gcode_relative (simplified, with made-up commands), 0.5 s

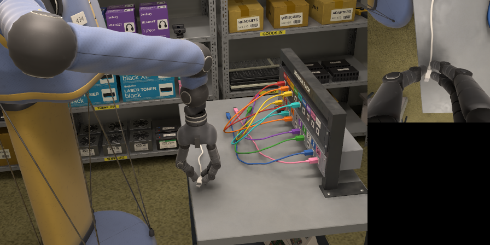R 613 -339 43, 1 -3 -100, 97 24 0, 6, tips 0 -15 175, 15 12 177, -15 14 178. Base. Camera 882 -1336 802, -25 83 -49, 96 25 -7

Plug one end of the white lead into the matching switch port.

G91 G1 X47.5 Y36.9 Z64.8 A0.5 B-1.0 C18.6 S0.5
